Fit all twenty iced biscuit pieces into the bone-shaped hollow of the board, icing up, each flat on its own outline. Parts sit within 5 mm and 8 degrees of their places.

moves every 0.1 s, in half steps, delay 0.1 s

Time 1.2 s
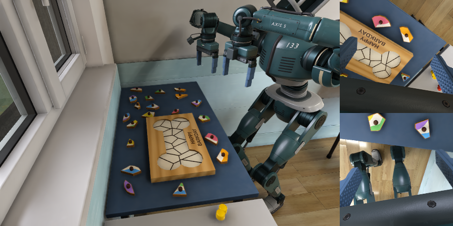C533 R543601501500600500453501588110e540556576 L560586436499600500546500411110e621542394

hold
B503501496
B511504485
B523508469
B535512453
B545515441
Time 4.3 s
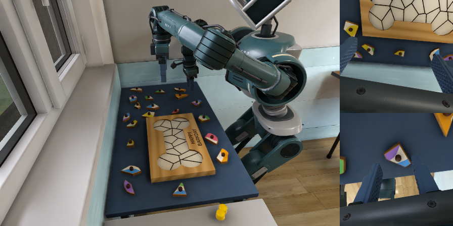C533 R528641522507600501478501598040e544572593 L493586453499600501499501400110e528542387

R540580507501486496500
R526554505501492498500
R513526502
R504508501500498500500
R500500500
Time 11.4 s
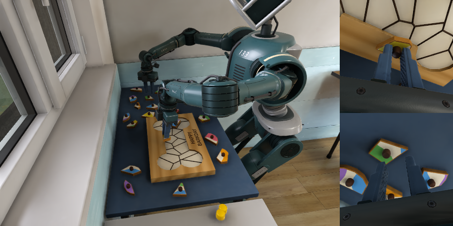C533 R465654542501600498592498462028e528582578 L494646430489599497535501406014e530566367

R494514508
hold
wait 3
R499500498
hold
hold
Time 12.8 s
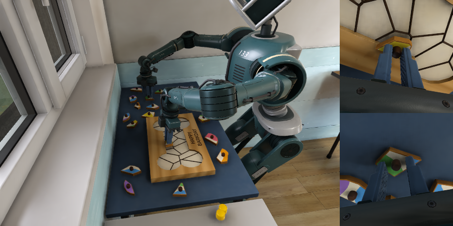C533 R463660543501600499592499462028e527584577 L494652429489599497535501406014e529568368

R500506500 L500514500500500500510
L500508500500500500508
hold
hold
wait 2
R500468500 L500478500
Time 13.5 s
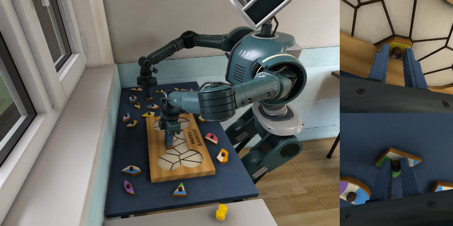C533 R463661542501600499593499462014e527584576 L494655429489599497535501406022e528570368

R501436498 L501458498500500500506
R506424479501490502500 L502454487
R516440456500478500500 L507468473499500498500
R527456417500460500500 L508484452501502496500
R537470387500446500500 L513494431501502496500
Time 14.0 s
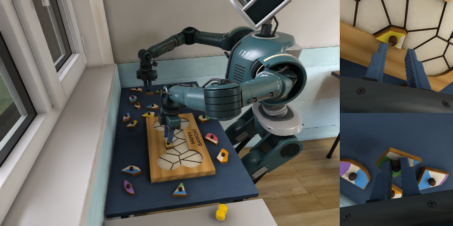C533 R465647536500600499596499472014e527578577 L495646426489599497535501406028e534567363

R543484372500438500500 L516500422503502495500
R544494368500436500500 L516500420503502495500e562506448
R544500368500436500500 L516500420501502496500
R542502370500438500500e464494427 L516500422501502496500
R542502370500438500500 L516502422501502496500
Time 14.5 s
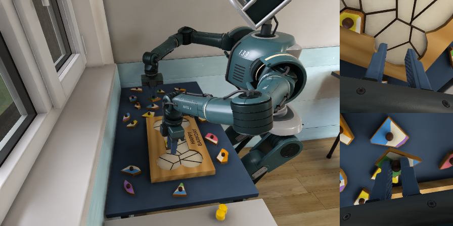C533 R476644506500600500598500522014e520576566 L498646407493600499533501406028e546568352

R544500368500436500500 L516502420501504496500
R544500368500436500500 L516502420501504496500
R542500370500438500500 L514504423501502496500
R542500370498438501500 L514522423501502496500
R538502378498442501500 L515542426501502496500
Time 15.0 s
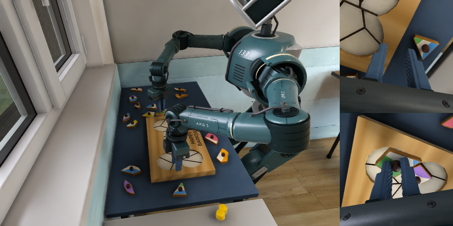C533 R487644472500600500570500571014e512577542 L502646387496600500531501405028e563573343

R532514405500454500500 L514546442
R521526437500470500500 L507536462499500498500
R510522472498486501500 L503518482
L500506494
R500500500
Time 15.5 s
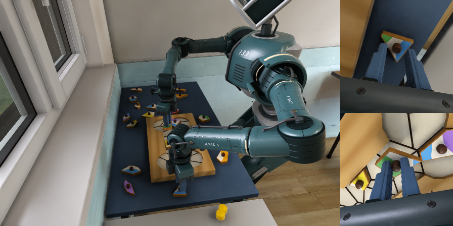C533 R495648451500600500541500591014e512580524 L505655374499600500530501405028e569577341

hold
R500502500 L501502502
R498514501501498498500 L498510501500502500500
R498526499 L498520501
R499532498 L498522499
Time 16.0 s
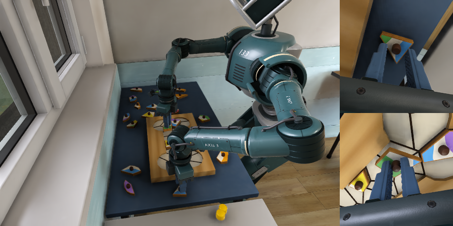C533 R494650451501600500540500592014e512581523 L504657374499600500529501404028e569577341

R499528498 L498516501500500500483
R500522500 L500510500
R498516501500500500510 L500506500
R498508501500500500508
R500504500
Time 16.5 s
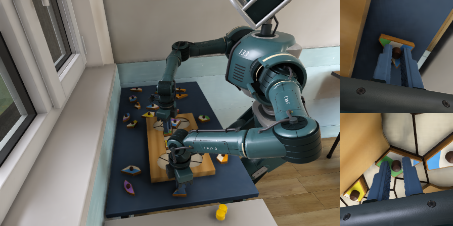C533 R494656451501600500540500592023e512584522 L504660374499600500529501404014e567578341

hold
hold
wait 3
R500476500 L500468500
R498454501500500500506 L499436502500502500500
R490450507501498502500 L498426513500516500500
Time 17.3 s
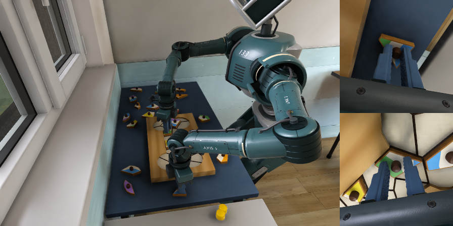C533 R494655451501600500540500592022e512584522 L504658374499600500529501404014e568578341

R482466516501494504500 L500440529499534498500
R466482525504490505500 L498456551499560498500
R452494535504488507500 L499470567500582500500
R444500542502486508500 L500484577500594500500
R442500543502484508500 L499496582502598499500e451480519
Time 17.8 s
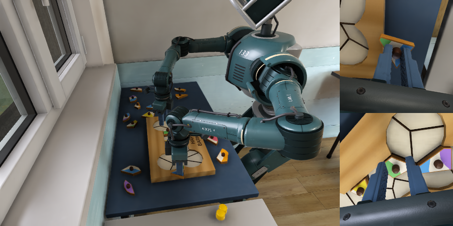C533 R488647455497600502534499594028e512579525 L504644383499600500490500400014e566575342

R443500540503484510500 L499500580502596499500
R443500540503484510500 L499500580500598500500
R446500541501484510500 L498500578500596500500
R444500542501484510500 L497500580500598500500e439488535
R444500542501486510500 L497500580500598500500e441482539
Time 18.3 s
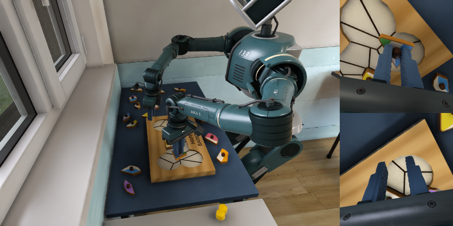C533 R473647466489599502520500598028e511579532 L504643404499600500418499443014e552571348

R445500539502486508500 L499500580500598500500e443486540
R445500539502484508500 L498500578502598499500e443492546
R443498540501484510500 L498500578502598499500e444492550
R443500540499484511500 L496500578500596500500e445492554
R444500542499484511500 L497500580500596500500e446496558
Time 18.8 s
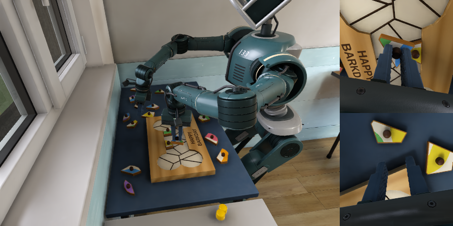C533 R457647478479598501505500600028e512579538 L504643426500600500407499536014e534567362

R444498542500484508500 L497500580500598500500e450498557
R445502539500486508500 L496502578502596499500e454498562
R447524539498486509500 L496504578502596499500
R449546538498486509500 L497506574500592500500
R459548529500488508500 L498516557501572502500
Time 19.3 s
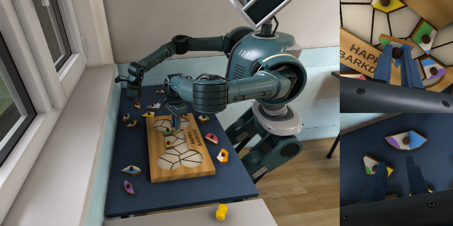C533 R444648487473596497493501600028e512582540 L503644445500600500459500591014e523567376

R474532516500492506500 L499524538501546502500
R488516508 L499520519500524500500
hold
R500500500
hold
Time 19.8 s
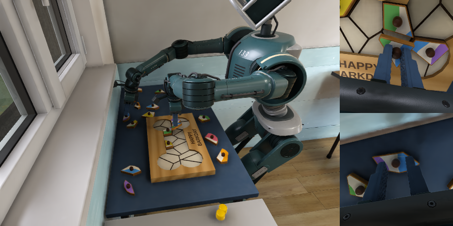C533 R437656492469595495487501599028e512587540 L503647454499600500497500600014e519570384

hold
hold
R499510498 L502512501502500499500
R497522497 L503524503
R497526497 L503532503
R499518498500500500483 L499528502
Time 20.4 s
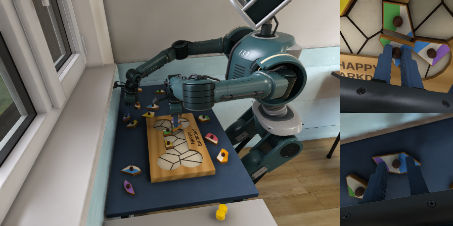C533 R437659491469595495487501599028e512589538 L503650454500600501496499600014e518573384

R500510500 L500522500
R500506500 L500514500500500500510
L500508500500500500508
L500504500
L500502500e500494500
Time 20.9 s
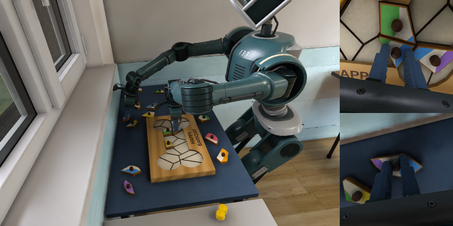C533 R437660491469595495487501599014e512589538 L503655455500600501496499600022e518575385

hold
hold
hold
hold
R502468499 L500478500
R502436499499502498500 L501456502500498500506
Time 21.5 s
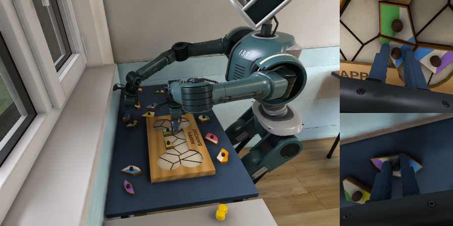C533 R437660491469595495487501599014e512589538 L503655455500600501496499600022e518574385

R510422497500516500500 L506452507500494500500
R524440495500534500500 L516468512500488500500
R536458489500560500500 L528484523500478500500
R548470486499580498500 L541494532500470500500
R552484480501590498500 L546498536500468500500e489490533
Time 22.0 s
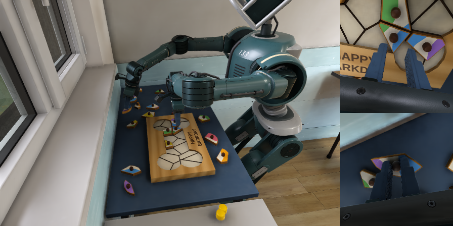C533 R443645489469595505518501598014e512579539 L507646458500600501484499599028e517570387

R551494483502594499500 L544500537500466500500
R551500481500596500500 L545500539500466500500
R549498481500598500500e502496451 L548500540500466500500
R547500482500596500500e502500451 L547500538500466500500
R546500480500596500500 L547500538500464500500
